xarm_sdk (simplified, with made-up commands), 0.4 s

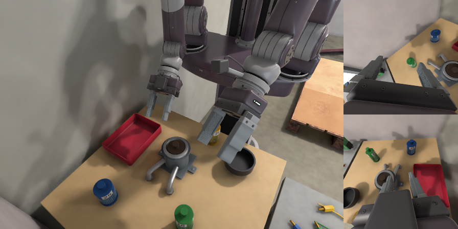R 413 -115 164, 77 15 -62, 20 -98 1, 44. L 511 115 280, 79 -15 -60, -53 -66 -53, 94. Base. Camera 758 195 625, -57 -42 -71, -54 84 -5
right.set_servo_cartesian([412.9, -115.0, 164.3, 179.3, -51.4, 12.3])
right.set_gripper_position(402)
left.set_servo_cartesian([511.0, 115.1, 280.4, -138.3, -36.4, -66.8])
left.set_gripper_position(850)
base.move(0.0, 0.0, 0.0)

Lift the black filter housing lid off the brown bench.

right.set_servo_cartesian([413.0, -115.0, 164.4, 179.2, -51.4, 12.3])
left.set_servo_cartesian([527.8, 129.5, 317.0, -115.4, -29.7, -95.5])
base.move(-0.2, 0.0, 0.0)
